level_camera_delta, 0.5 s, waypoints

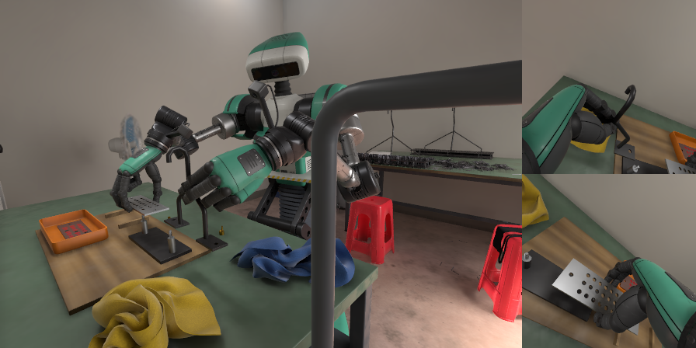R -299 191 621, -1 100 0, -71 -1 -71, 52, tips 15 13 124, 24 79 125, 6 79 125, -10 43 56, -22 42 50. L -123 116 421, -81 52 28, 32 -1 95, 0, tips 14 -41 124, 23 -48 125, 6 -48 125, -10 -43 56, -22 -42 51. Base. Camera 286, -1 21 98, 100 4 0

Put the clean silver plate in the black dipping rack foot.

R550512445499500500486t501511499i499494499m500495499r500500500l500500500 L500499500500500500500t502488496i498507497m499506497r500500500l501500501 B500500500
